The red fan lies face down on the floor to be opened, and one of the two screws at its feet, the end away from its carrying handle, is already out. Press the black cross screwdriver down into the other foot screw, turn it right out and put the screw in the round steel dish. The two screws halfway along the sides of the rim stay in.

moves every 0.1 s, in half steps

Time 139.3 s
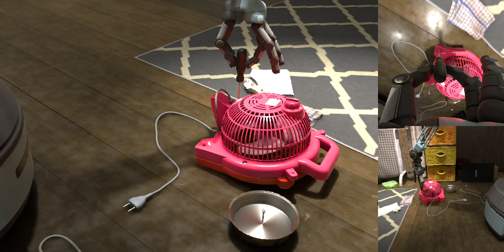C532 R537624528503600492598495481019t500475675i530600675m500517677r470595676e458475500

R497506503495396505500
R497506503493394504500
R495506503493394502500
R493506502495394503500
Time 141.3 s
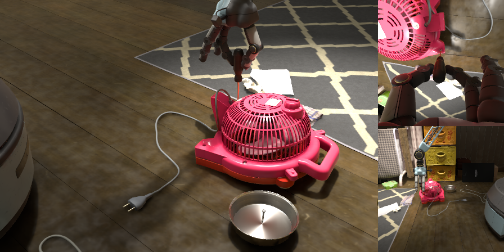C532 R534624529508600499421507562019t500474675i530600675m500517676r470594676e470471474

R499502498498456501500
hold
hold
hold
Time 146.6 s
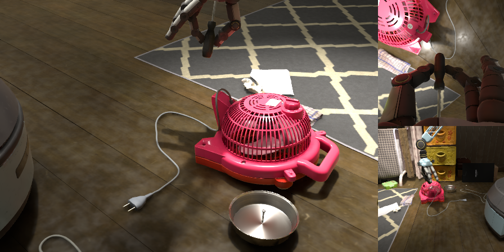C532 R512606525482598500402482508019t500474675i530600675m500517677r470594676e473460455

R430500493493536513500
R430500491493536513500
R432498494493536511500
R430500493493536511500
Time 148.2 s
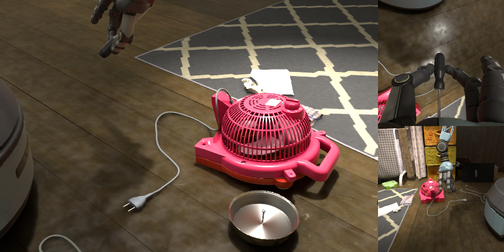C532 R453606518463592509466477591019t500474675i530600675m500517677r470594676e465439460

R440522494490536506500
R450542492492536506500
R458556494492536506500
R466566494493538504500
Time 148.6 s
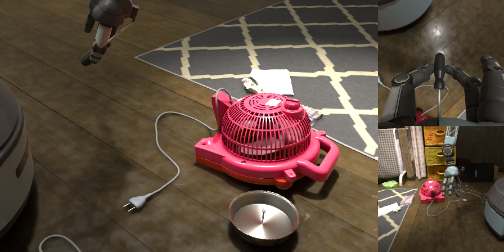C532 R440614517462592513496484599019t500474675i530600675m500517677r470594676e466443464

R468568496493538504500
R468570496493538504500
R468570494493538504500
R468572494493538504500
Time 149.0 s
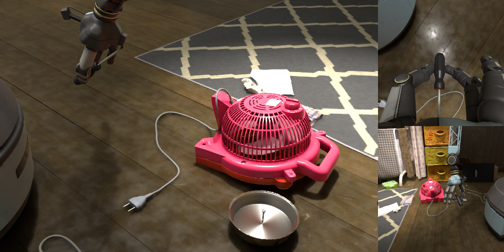C532 R433629516463591518524490597019t500474675i530600675m500517677r470594676e470456466

R468572496495538505500
R468570496495538503500
R468570494495538503500
R468570494495536505500
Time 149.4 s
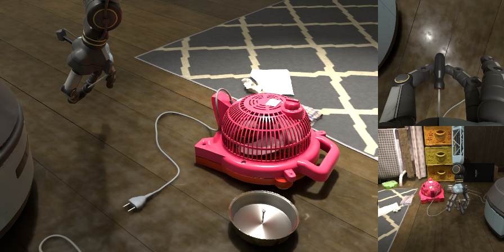C532 R426644515466591524550496586019t500474675i530600675m500517677r470594676e473472465

R468570494497534505500
R474562498497528503500
R482554498498520501500
R492546500498512500500
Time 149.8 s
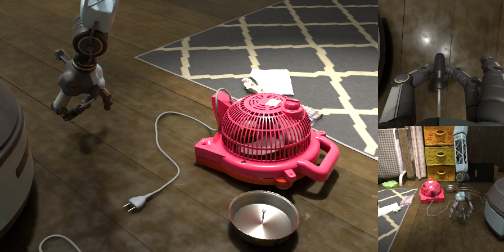C532 R421658515469591528567500574019t500474675i530600675m500517677r470594676e474489460

R496540499
R500536498
R505534495
R508532494
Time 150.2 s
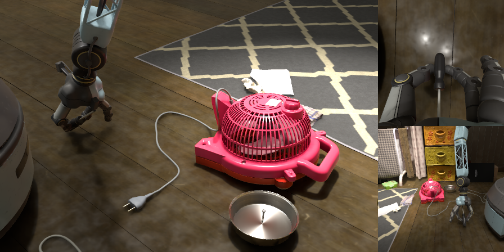C532 R421666514469591529568500573019t500474675i530600675m500517677r470594676e474497460

R508530494
R503524495
R503518497500500500500t500511496m500482492
Rt500504499m500494498
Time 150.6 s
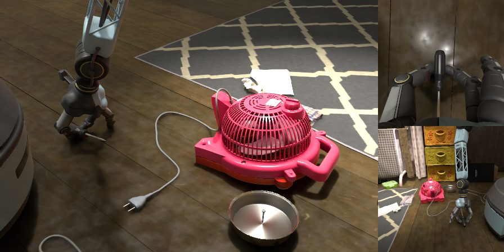C532 R422671513469591529568500573019t500474675i530600675m500517677r470595675e473501458

Rt500499500m500500501
Rm500501500
Rt500499500
Rm500500499
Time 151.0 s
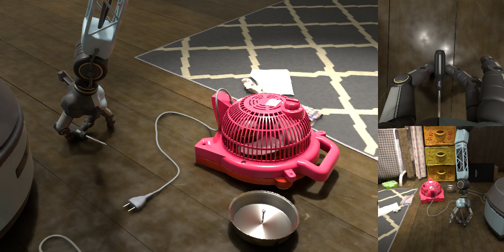C532 R422671513470591529568499573023t500473676i530600675m500519678r470595675e473502457

Rt500497500i500502499m500503500r500501500
Rt500493500i500509494m500510500r500510495
Rt500492500i500514491m500511501r500522488
Rt500496500i500518487r500519489
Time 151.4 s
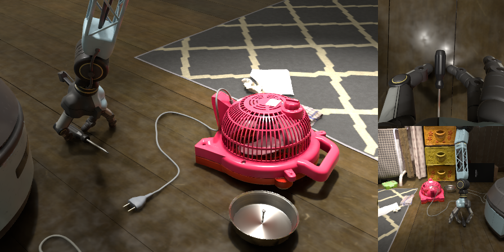C532 R422672513470591529568499573036t500467676i530607670m500527677r470606671e473502458

Rt500499500i500515489r500518487
Rt500502500i500511492
Ri500506495
Ri500503497
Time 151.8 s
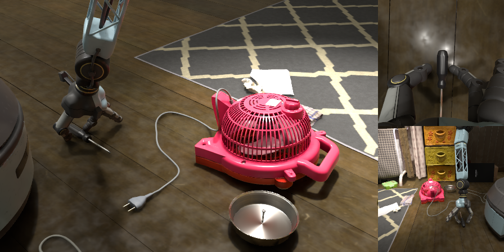C532 R422671513469591529568500573041t500466676i530622659m500530678r470623659e473502458

hold
Rr500501499
hold
R500498500
R500484500
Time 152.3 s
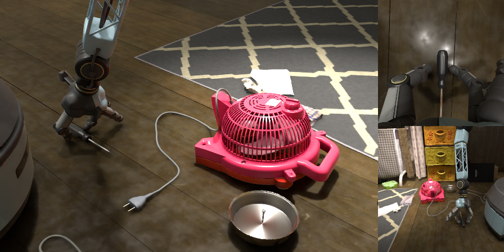C532 R422671513469591529568500573040t500467676i530624657m500530678r470624657e473502458

R500466500
R500442500
R500426500
R500432500
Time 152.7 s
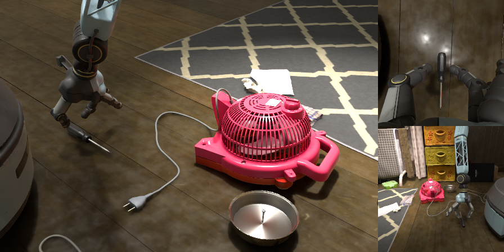C532 R422658513470591529568500573040t500467676i530624657m500530678r470624657e474491458

R500452500
R498476501
hold
hold
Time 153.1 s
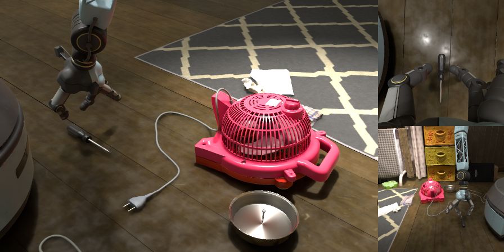C532 R422654513470591529568500573040t500467676i530624657m500530678r470624657e474485458

hold
hold
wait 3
R500504500497500497500e500500510
R499508504494500492500e493498535
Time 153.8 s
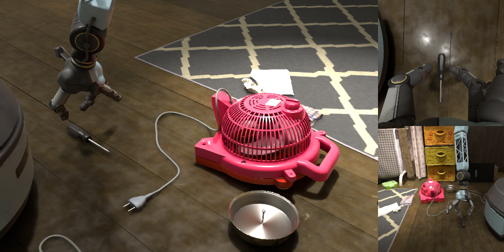C532 R422655513471591528568500573040t500467676i530624657m500530678r470624657e474485459

R496516507487498487500
R495524511482498481500
R493530513479498476500e457494636
R493528513478498474500e446500639
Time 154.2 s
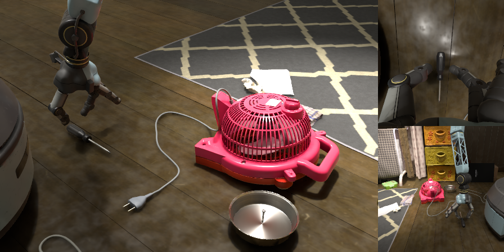C532 R421660515483597516568500574040t500467676i530624657m500530678r470624657e469484480

R493528513477498476500e438502637
R495530513479498476500e431508633
R496534509482500479500e437518608
R496534507487500485500e453524573
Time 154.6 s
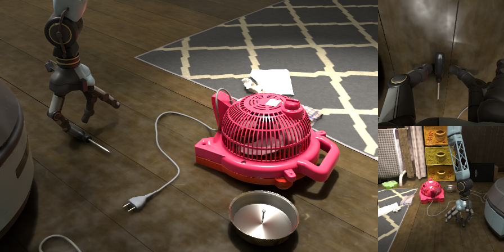C532 R421667517498600502567500574040t500467676i530624657m500530678r470624657e456486504

R499532504492500492500e475526537
R498528501
R500524500
R500516500
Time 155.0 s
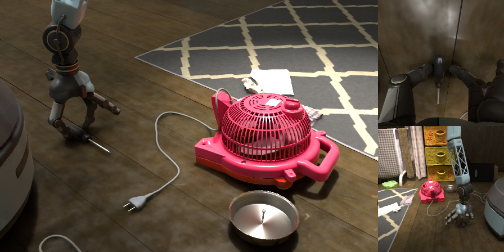C532 R420672517500600500567500574040t500467676i530624657m500530678r470624657e453491509

hold
R500502500t500501500m500499500
Rt500504500m500496500
Rt500505500m500495500
Rm500495500
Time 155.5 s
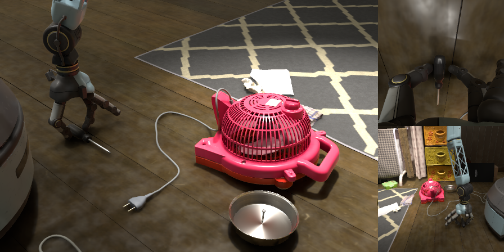C532 R420673517500600500567500574036t500469676i530624657m500528678r470624657e453492509

Rt500505500m500495500
Rt500505500m500495500
Rt500505500m500495500
Rt500505500m500495500
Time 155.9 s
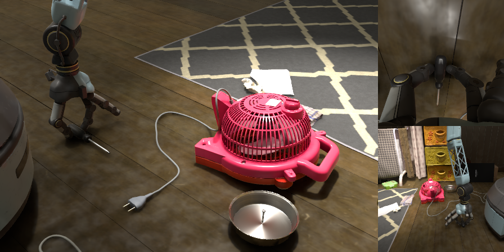C532 R420672517500600499567501574027t500472676i530624657m500522678r470624657e453492510

Rt500502499m500497499
Rt500509497i500497503m500488495r500496504
Rt500515494i500494505m500479491r500493506
Rt500518493i500492506m500476489r500493506
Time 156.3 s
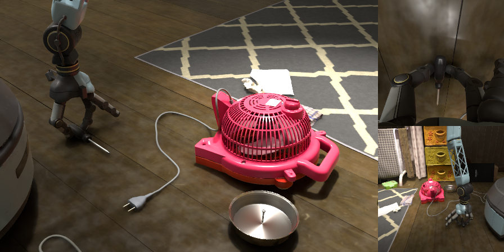C532 R420673517500600499567501574023t500473675i530620660m500520677r470620661e453492510

Ri500492506m500477490r500492506
Rt500517494i500492506r500492506
Ri500492505r500492506
Ri500492505r500492505
